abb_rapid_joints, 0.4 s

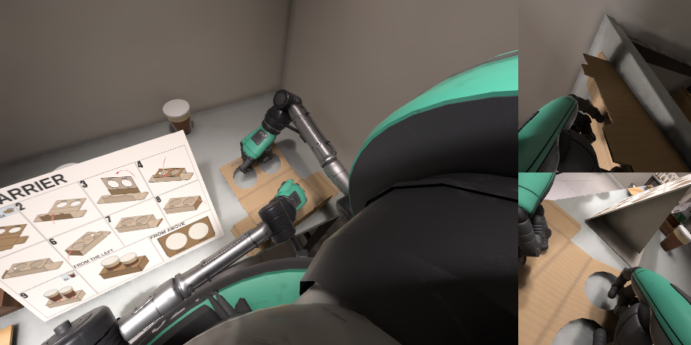R joints 10 20 9 87 56 -102 -93, 397 -283 28, 1 0 -100, 0 100 0, 29, tips 16 17 107, 16 77 108, 6 43 74, -10 40 66, -21 39 60. L joints 33 -7 -91 82 0 -52 0, 260 -276 14, 50 -1 -87, 2 100 0, 44, tips 13 -7 123, 15 -90 124, 6 -43 75, -10 -40 66, -21 -39 59. Torso joints 329. Base. Head -36 54. Camera 78 -42 594, 44 -35 -83, -59 -81 3
T_ROB_R: MoveAbsJ [10.1,19.9,9.2,87.5,56.0,-101.6,-93.3], vmax, fine, tool0;
T_ROB_R: g_MoveTo 28.5;
T_ROB_R: Set_thumb [16.0,16.8,106.7];
T_ROB_R: Set_index [16.0,77.3,107.7];
T_ROB_R: Set_middle [6.1,43.3,74.2];
T_ROB_R: Set_ring [-9.9,40.3,66.1];
T_ROB_R: Set_little [-21.3,39.3,59.6];
T_ROB_L: MoveAbsJ [32.8,-7.0,-91.1,82.1,0.2,-51.9,0.3], vmax, fine, tool0;
T_ROB_L: g_MoveTo 44.4;
T_ROB_L: Set_thumb [13.1,-7.1,122.5];
T_ROB_L: Set_index [14.6,-90.0,123.8];
T_ROB_L: Set_middle [6.1,-43.1,74.7];
T_ROB_L: Set_ring [-9.6,-40.4,65.9];
T_ROB_L: Set_little [-21.3,-38.9,59.4];
Set_torso [329.3];
Set_base [0.0,0.0,0.0];
Set_head [-36.0,54.0];

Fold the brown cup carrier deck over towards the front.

T_ROB_R: MoveAbsJ [9.8,20.0,9.0,86.8,55.9,-101.0,-93.9], vmax, fine, tool0;
T_ROB_R: g_MoveTo 26.6;
T_ROB_R: Set_thumb [16.0,17.8,106.7];
T_ROB_R: Set_index [16.0,76.3,107.7];
T_ROB_R: Set_middle [6.0,42.8,74.0];
T_ROB_R: Set_ring [-10.2,40.6,66.1];
T_ROB_R: Set_little [-20.9,39.0,60.1];
T_ROB_L: MoveAbsJ [32.8,-7.4,-91.3,80.6,0.8,-51.9,-0.2], vmax, fine, tool0;
T_ROB_L: Set_thumb [13.4,-4.3,123.2];
T_ROB_L: Set_index [18.7,-84.7,124.9];
T_ROB_L: Set_middle [6.1,-43.2,74.8];
T_ROB_L: Set_ring [-10.1,-40.4,66.0];
T_ROB_L: Set_little [-21.1,-38.9,59.9];
